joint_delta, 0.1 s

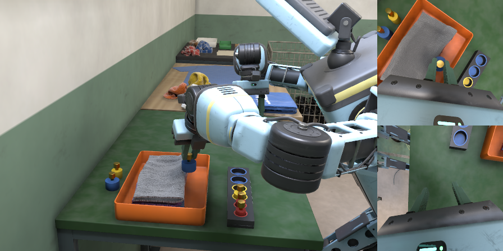R joints 114 44 -61 130 108 -98 154, 359 -132 143, -11 24 -96, 91 41 0, 58. L joints 131 52 -93 112 -80 62 -6, 524 149 117, 21 -45 -87, -91 -41 -1, 17. Torso joints 336. Base. Camera 395 1073 530, 13 -93 -33, -99 -15 2

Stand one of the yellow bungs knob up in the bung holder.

R508560504517519484473502 L494506508552520499463483 T502 B500500500
